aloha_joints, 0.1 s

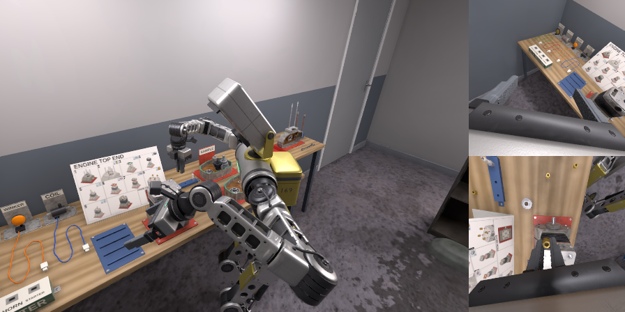R joints 89 51 -71 120 -81 106 -162, 366 -192 263, 0 0 -100, -78 63 0, 13. L joints 68 101 -33 128 -84 63 24, 404 347 422, 80 -17 -58, -21 -98 0, 110. Torso joints 392. Base. Camera 228 847 893, -10 -88 -47, -99 9 4
[1.183, 1.763, -0.583, 2.237, -1.473, 1.094, 0.416, 1.00, 1.550, 0.899, -1.232, 2.087, -1.415, 1.855, -2.821, 0.12, 0.392, 0.000, 0.000, 0.000]

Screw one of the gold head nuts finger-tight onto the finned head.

[1.184, 1.759, -0.577, 2.234, -1.471, 1.101, 0.415, 1.00, 1.667, 0.722, -1.341, 1.930, -1.391, 1.817, -2.845, 0.00, 0.390, 0.000, 0.000, 0.000]
